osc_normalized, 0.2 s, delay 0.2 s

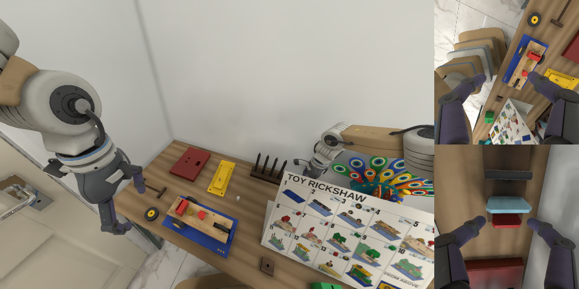R 454 -475 808, 8 -5 -100, 85 -51 9, 62, tips 0 -40 145, 0 39 146. L 273 147 1096, 0 -1 -100, 100 -9 0, 62, tips 0 40 146, 0 -39 146. Base. Head -7 41. Camera 104 -12 1399, 75 -9 -66, -12 -99 0

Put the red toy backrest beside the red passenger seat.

[0.000, 0.000, 0.000, 0.000, 0.000, 0.000, 0.15, 0.000, 0.029, 0.000, 0.000, -0.033, 0.000, 0.000, 0.000, 0.000, 0.000, 0.000, 0.000, 0.01, 0.000, 0.000, 0.000, 0.000, 0.000, 0.000, 0.000, 0.000, 0.000, 0.000, 0.000]
